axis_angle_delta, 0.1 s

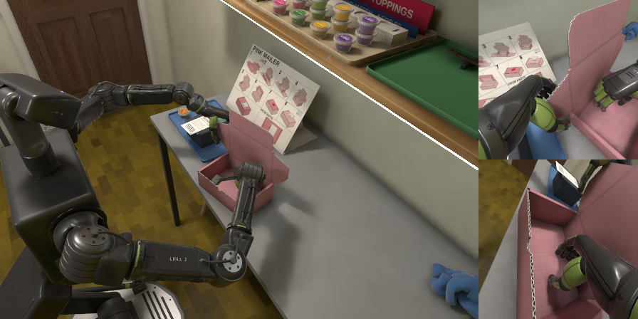R 550 -18 818, 4 1 -100, 36 93 2, 47, tips 14 17 124, 21 80 125, 4 80 125, -12 81 121, -27 82 109. L 592 146 927, 1 -47 -88, -97 22 -13, 62, tips 15 -8 124, 21 -85 125, 4 -85 125, -13 -85 121, -28 -88 110. Base. Camera 89 -751 1775, 38 62 -68, 85 -52 0

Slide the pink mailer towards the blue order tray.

right position: -0.1 0.0 -0.1; rotation: 0.78 0.61 0.11 0.2; gripper: 5.0; thumb: 0.2 -0.2 0.0; index: 0.0 0.0 0.0; middle: 0.0 0.0 0.0; ring: 0.0 0.0 0.0; little: -0.1 0.1 0.0
left position: 2.2 -0.4 0.1; rotation: 0.02 -0.85 0.53 0.3; gripper: 6.2; thumb: 0.0 0.0 0.0; index: 0.0 0.0 0.0; middle: -0.1 0.0 0.0; ring: 0.0 0.0 0.0; little: 0.0 0.0 0.0
